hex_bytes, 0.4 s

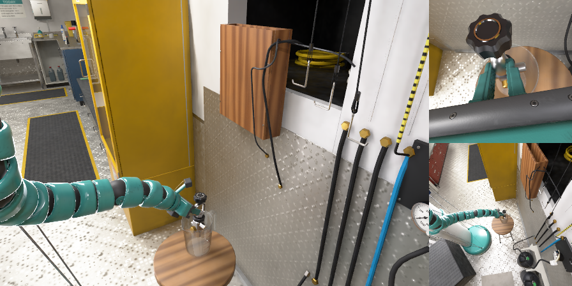R -76 693 812, 52 70 48, 68 0 -73, 18. Camera 1488, 0 45 89, 100 0 0

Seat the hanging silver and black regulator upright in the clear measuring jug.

6B1800948800800800FF5
